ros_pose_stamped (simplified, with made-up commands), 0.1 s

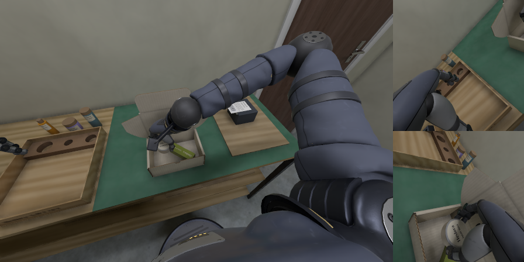R 426 -18 125, -1 0 -100, 81 58 -1, 52, tips 15 15 124, 24 82 126, 7 81 125, -10 42 56, -22 42 51. L 400 351 242, 0 0 -100, -94 34 0, 96, tips 15 12 123, 23 -106 124, 6 -106 125, -10 -40 66, -21 -40 59. Base. Camera 123 -27 530, 60 -24 -76, -37 -93 0
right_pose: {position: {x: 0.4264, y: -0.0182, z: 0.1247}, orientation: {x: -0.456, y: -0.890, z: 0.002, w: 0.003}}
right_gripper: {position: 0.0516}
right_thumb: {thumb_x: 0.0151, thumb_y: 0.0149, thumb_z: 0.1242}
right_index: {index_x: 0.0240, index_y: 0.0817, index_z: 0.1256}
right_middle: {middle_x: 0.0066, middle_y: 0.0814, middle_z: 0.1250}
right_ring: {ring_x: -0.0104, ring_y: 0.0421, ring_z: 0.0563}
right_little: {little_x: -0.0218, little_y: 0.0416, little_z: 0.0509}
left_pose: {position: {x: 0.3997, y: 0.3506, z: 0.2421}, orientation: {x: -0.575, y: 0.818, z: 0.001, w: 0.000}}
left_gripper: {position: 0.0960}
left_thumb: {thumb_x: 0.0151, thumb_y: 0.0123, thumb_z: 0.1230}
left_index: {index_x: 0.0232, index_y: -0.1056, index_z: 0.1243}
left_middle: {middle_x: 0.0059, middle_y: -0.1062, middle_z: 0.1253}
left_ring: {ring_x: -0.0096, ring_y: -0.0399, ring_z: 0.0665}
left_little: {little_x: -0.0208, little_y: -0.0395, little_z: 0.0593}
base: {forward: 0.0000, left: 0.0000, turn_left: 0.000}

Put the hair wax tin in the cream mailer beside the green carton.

right_pose: {position: {x: 0.4273, y: -0.0099, z: 0.1169}, orientation: {x: -0.457, y: -0.889, z: -0.001, w: 0.002}}
right_gripper: {position: 0.0367}
right_thumb: {thumb_x: 0.0159, thumb_y: 0.0281, thumb_z: 0.1222}
right_index: {index_x: 0.0228, index_y: 0.0752, index_z: 0.1247}
right_middle: {middle_x: 0.0064, middle_y: 0.0728, middle_z: 0.1233}
right_ring: {ring_x: -0.0106, ring_y: 0.0423, ring_z: 0.0562}
right_little: {little_x: -0.0211, little_y: 0.0409, little_z: 0.0515}
left_pose: {position: {x: 0.3993, y: 0.3496, z: 0.2426}, orientation: {x: -0.575, y: 0.818, z: 0.001, w: 0.000}}
left_thumb: {thumb_x: 0.0151, thumb_y: 0.0120, thumb_z: 0.1231}
left_index: {index_x: 0.0226, index_y: -0.1057, index_z: 0.1242}
left_middle: {middle_x: 0.0055, middle_y: -0.1062, middle_z: 0.1253}
left_ring: {ring_x: -0.0097, ring_y: -0.0398, ring_z: 0.0663}
left_little: {little_x: -0.0206, little_y: -0.0395, little_z: 0.0593}
